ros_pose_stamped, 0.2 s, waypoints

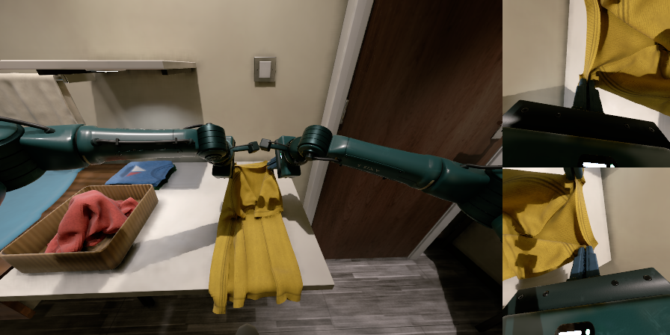R 596 -78 144, 67 33 -67, 69 6 72, 3. L 598 54 144, 71 -10 -69, -69 7 -72, 3. Base. Head -1 31. Camera 119 -2 428, 85 -2 -52, -2 -100 0
right_pose: {position: {x: 0.5956, y: -0.0780, z: 0.1438}, orientation: {x: 0.577, y: 0.708, z: 0.372, w: 0.167}}
right_gripper: {position: 0.0028}
left_pose: {position: {x: 0.5976, y: 0.0543, z: 0.1440}, orientation: {x: -0.614, y: 0.686, z: -0.298, w: 0.252}}
left_gripper: {position: 0.0026}
base: {forward: 0.0000, left: 0.0000, turn_left: 0.000}
head: {pan: -0.020, tilt: 0.548}

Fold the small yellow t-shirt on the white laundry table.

right_pose: {position: {x: 0.6057, y: -0.0782, z: 0.1300}, orientation: {x: 0.580, y: 0.709, z: 0.367, w: 0.161}}
right_gripper: {position: 0.0008}
left_pose: {position: {x: 0.6067, y: 0.0541, z: 0.1302}, orientation: {x: -0.616, y: 0.688, z: -0.293, w: 0.246}}
left_gripper: {position: 0.0005}
base: {forward: 0.0002, left: 0.0001, turn_left: 0.000}
